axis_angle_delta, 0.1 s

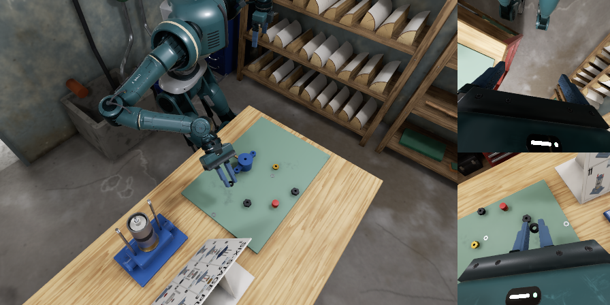R 416 -528 115, 65 -35 -67, -47 -88 0, 19. L 272 98 273, 0 0 -100, 0 100 0, 110. Base. Camera 599 -1000 937, -23 56 -79, 91 41 2

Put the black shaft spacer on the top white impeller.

right position: -4.0 -3.1 3.6; rotation: -0.07 -0.06 1.00 2.9; gripper: 1.7
left position: 0.0 0.0 0.0
base: 0.0 0.0 0.0
